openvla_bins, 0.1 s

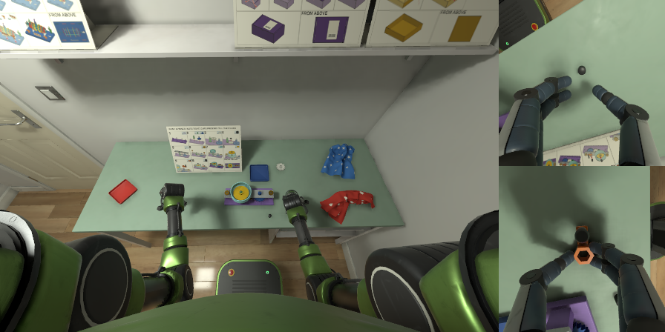R 226 234 1012, 9 55 83, -17 83 -53, 20, tips 0 -19 146, 12 18 147, -12 17 146. L -377 199 951, 0 54 84, -87 -42 27, 30, tips 0 25 146, 12 -23 146, -12 -23 146. Base. Head 0 57. Camera 1796, 0 -54 -84

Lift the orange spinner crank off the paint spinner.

128 128 128 128 128 128 10 128 127 129 128 130 128 128 128 128 128 128 128 128 128 128 65 128 130 128 128 126 128 128 125 128 128 128 128 128 128
